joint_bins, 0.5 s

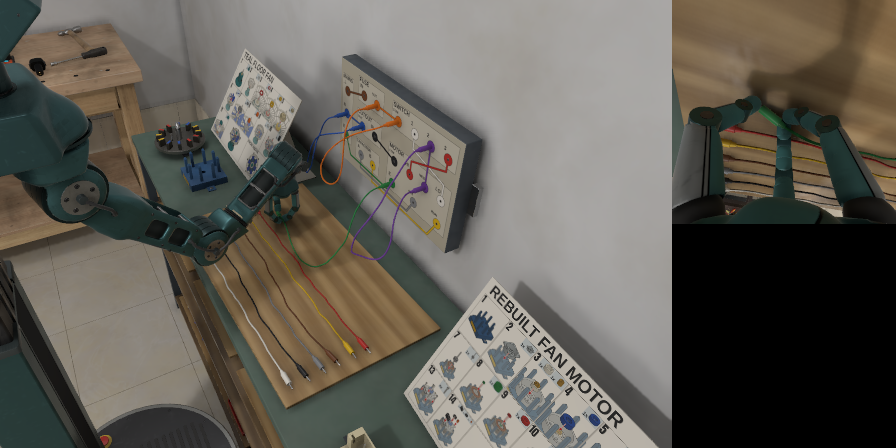R joints -17 35 86 37 -98 130, 538 208 875, 0 2 -100, -18 -98 -2, 21, tips 0 -40 154, 6 4 152, -8 5 153. Torso joints 624. Base. Camera 121 -834 1766, 38 67 -63, 88 -48 2

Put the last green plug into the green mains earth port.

137 122 135 148 135 125 31 128 125 123 128 128 128 131 126 127 128 128 128 128
